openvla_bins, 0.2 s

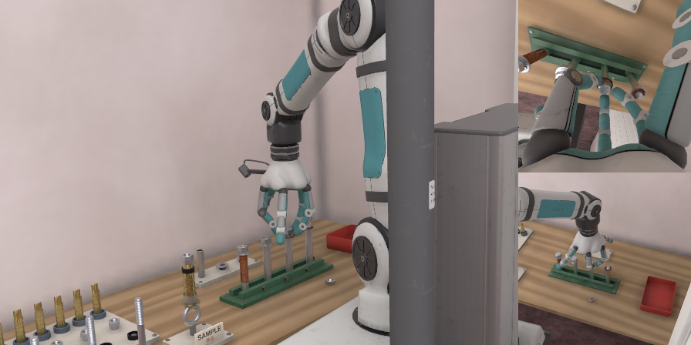R 61 117 1393, 5 98 21, 99 -8 13, 26, tips 0 -21 146, 112 -36 129, 12 17 147, -12 17 146, -109 -35 133. Camera 1337, -5 -98 -20

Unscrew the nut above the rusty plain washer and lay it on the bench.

128 128 128 132 207 145 42 128 128 128 128 128 128 128 128 128 128 128 128 128 128 128
